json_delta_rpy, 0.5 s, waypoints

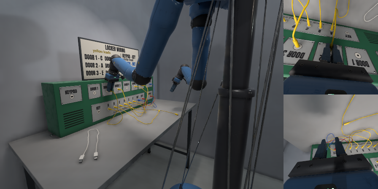R 350 -449 987, 47 7 -88, -15 99 0, 29. L 635 46 1036, 37 0 -93, 1 100 0, 11. Base. Camera -111 686 1157, 57 -80 -17, -82 -58 -2

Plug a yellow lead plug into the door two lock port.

{"right": {"position": {"x": 1.0, "y": 0.3, "z": -0.3}, "rotation": {"roll": 0.0, "pitch": 0.1, "yaw": 0.0}}, "left": {"position": {"x": 18.9, "y": 0.3, "z": 0.0}, "rotation": {"roll": -0.1, "pitch": -0.3, "yaw": 0.5}, "grip": 0.00}, "base": {"forward": 0.0, "left": 0.2, "turn_left": 0.0}}
